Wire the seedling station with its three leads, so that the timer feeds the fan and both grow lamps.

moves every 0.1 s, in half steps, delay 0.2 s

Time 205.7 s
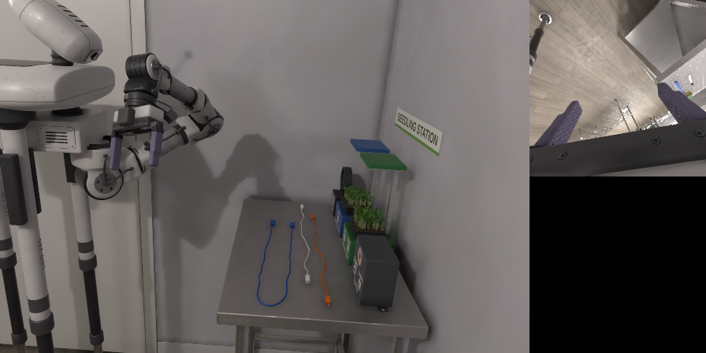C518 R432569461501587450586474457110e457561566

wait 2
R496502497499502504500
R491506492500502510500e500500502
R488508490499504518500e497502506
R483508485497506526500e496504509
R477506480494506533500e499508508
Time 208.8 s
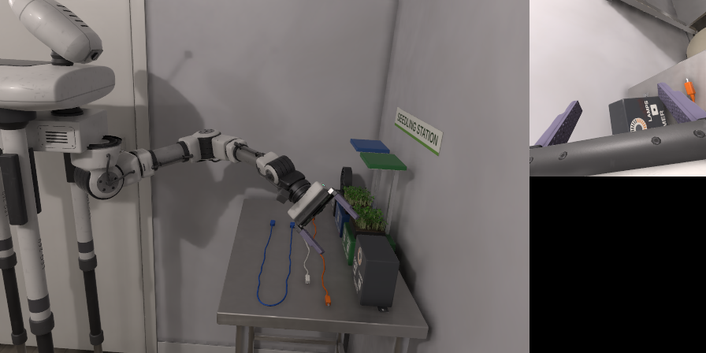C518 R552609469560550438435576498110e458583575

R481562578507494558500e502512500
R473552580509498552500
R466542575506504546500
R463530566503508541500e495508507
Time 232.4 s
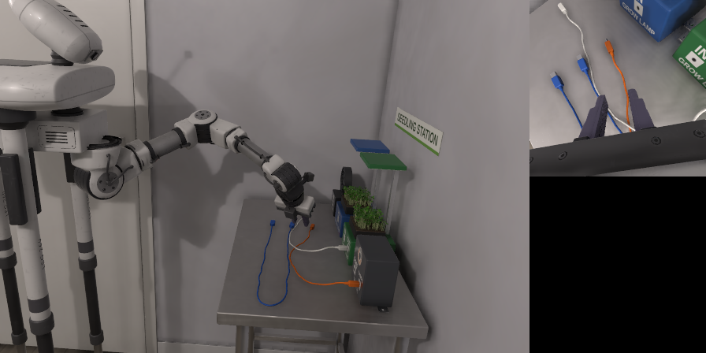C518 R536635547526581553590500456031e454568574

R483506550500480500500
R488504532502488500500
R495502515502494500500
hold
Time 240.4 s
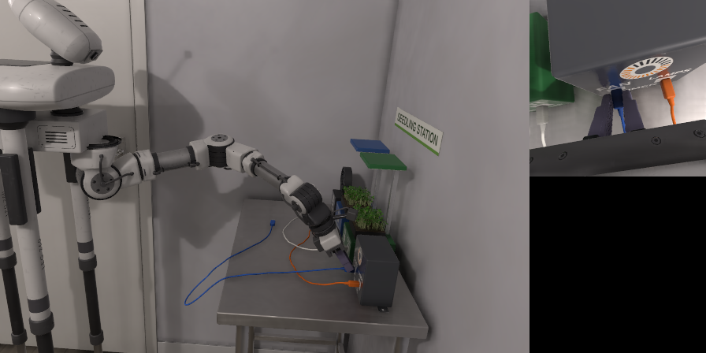C518 R567642490558582498497500400016e470583556

hold
hold
hold
R500500502
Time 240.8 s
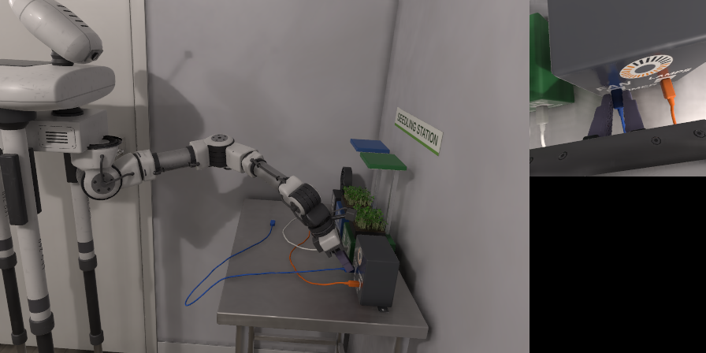C518 R567642490559581498497500400016e470583557

R502500502500498500515
hold
hold
hold
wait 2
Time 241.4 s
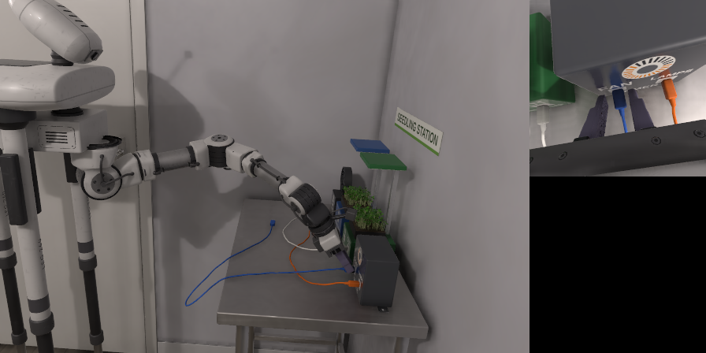C518 R567642491559581498497499400031e470583557

R496492499500496500500
R487484502500492500500
R477470506500484500500
R469460513500474500496
R467458526500466500500e492462501
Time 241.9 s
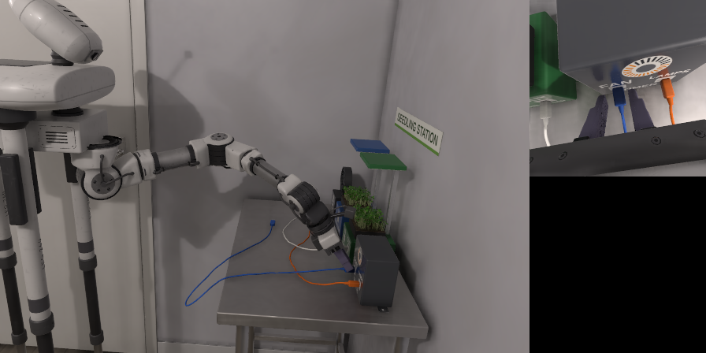C518 R565640491559581500501499400031e470582557

R468466543502462500500e487460506
R476482565502460500500e485472514
R481496580500460500500e486488520
R485504591500460500500e483492525
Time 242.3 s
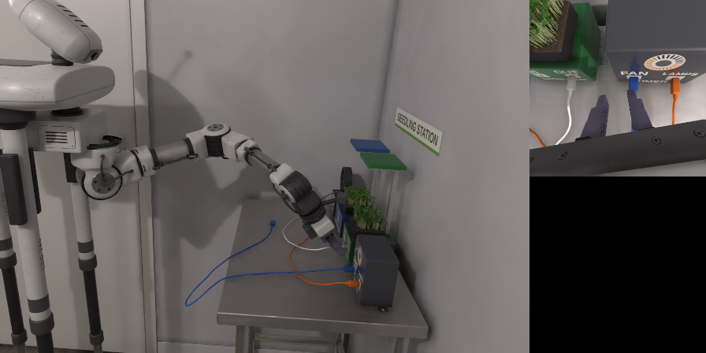C518 R559632496558580513522500402028e468575558

R487504591500460500500e483492523
R487504591502458500500e486496520
R487506593502458500500e486498520
R485508593502460500500e486498520
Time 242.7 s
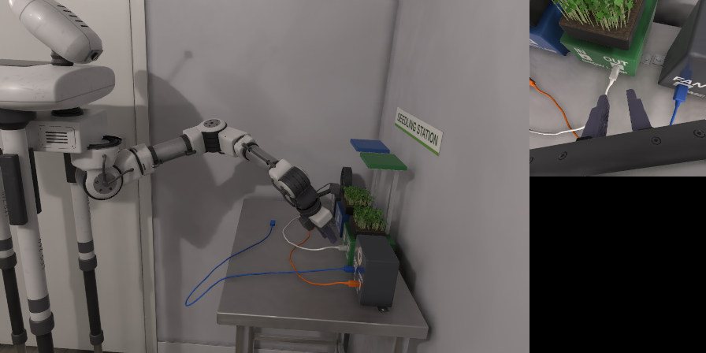C518 R555632516551580531552499415027e464573563

R485508591500460500500e488502520
R486508589500460500500e488504518
R485510591500460500500e491506517
R485510591502460500500e491506515
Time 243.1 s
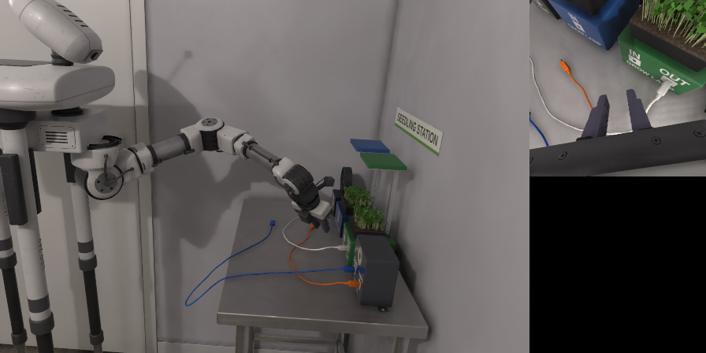C518 R552634535540580544574500433027e461573567

R486508587502460500500e492506513
R485510579500464500500e494508511
R487510569500470500500
R491506549502478500500
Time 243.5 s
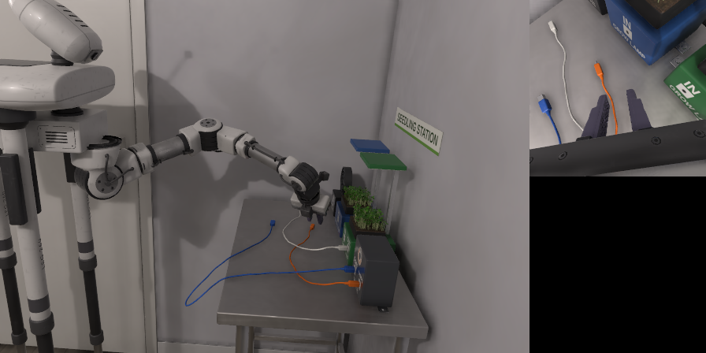C518 R550635551528580553589500454027e460574570

R495502529502486500500
R498500512
R499500504500498500500
hold
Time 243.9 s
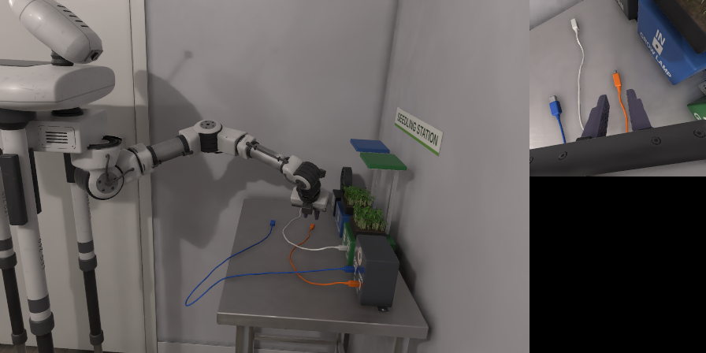C518 R547637562518580558595500470027e459575572

hold
R503508505
R506520513
R509538526500498500500
R512548535
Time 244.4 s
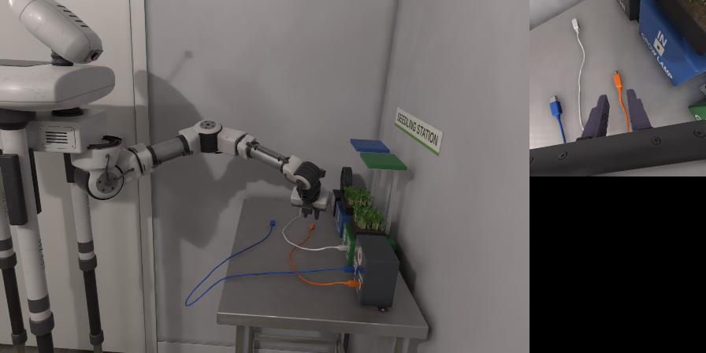C518 R548637563518580558595500470027e459576572

R512548535e503526505
R509544530e502516502
R508532522e500512502
R505522515e499516504
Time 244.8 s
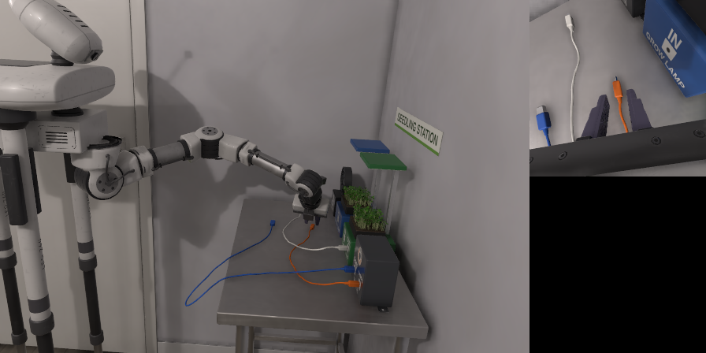C518 R550646569517580558596500471027e459581573

R502510509e500506502
Re500504502
hold
R500500500500500500473
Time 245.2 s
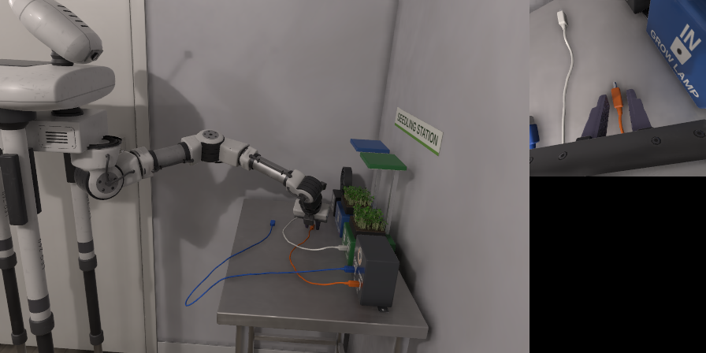C518 R551651573517580558596500471027e460584573

hold
hold
hold
hold
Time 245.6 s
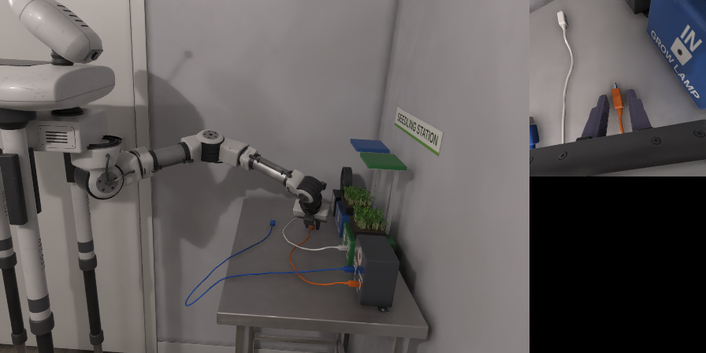C518 R551651573517580558596500471027e460584573

hold
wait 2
R500498498500504500500
R500494498500508500500
R502488498500518500500
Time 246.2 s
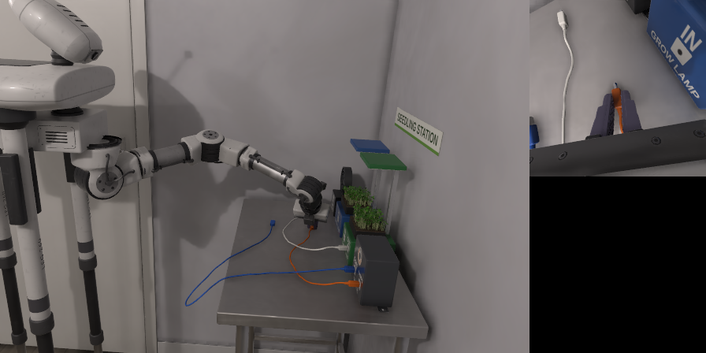C518 R551651573517580558596500471012e460584573

R503482496500526500500
R503478494500534500500e473478525
R503478493498538500500e469472527
R506478491498540500500
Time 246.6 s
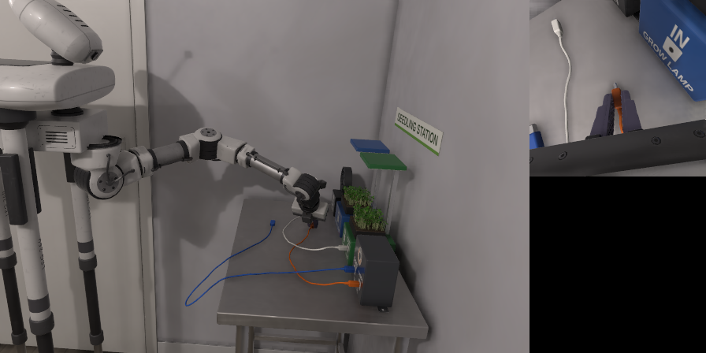C518 R551649572524580556592500460012e457582576

R506478489500540500500
R504480489500540500500
R505482487500540500500
R505484485498540500500
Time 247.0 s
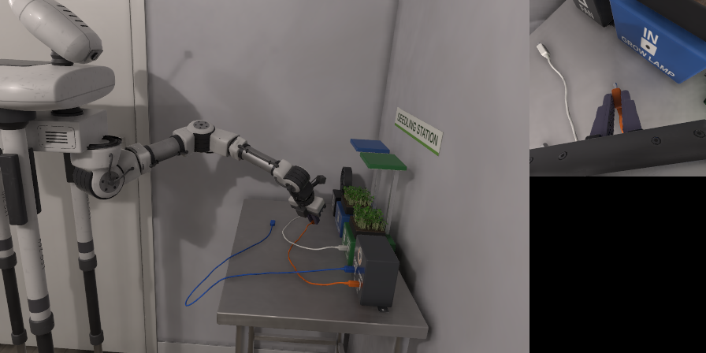C518 R552644570538580547577500436012e450578582

R506484481498542500500e470488521
R504488480500540498500
R504488476500540498500
R505492474500540500500
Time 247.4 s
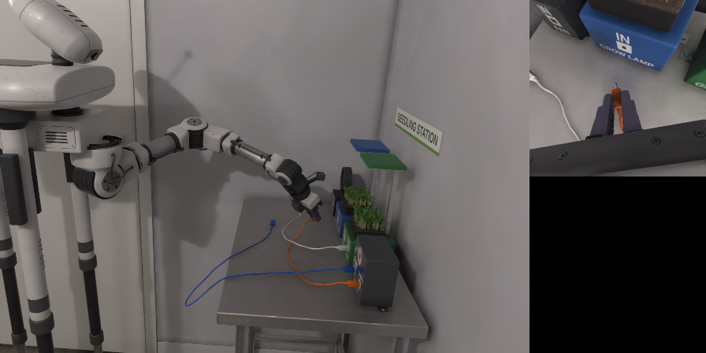C518 R553641567550580533556500417012e444576586

R505492474500540500500
R505496472498540500500
R505496472498540500500e488508510
R505498474500536500500
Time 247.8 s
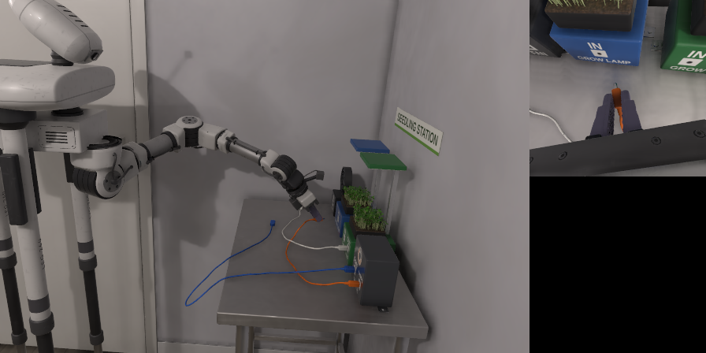C518 R554639562558580518530500405012e440577590

R504498478500532500500
R503498482500522500500
R502498488500514500500
hold
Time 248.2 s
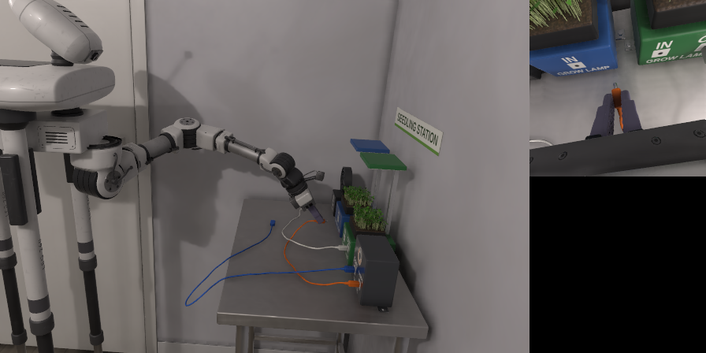C518 R555638557560580502504500400012e438579592

hold
hold
R502504490
R504508476
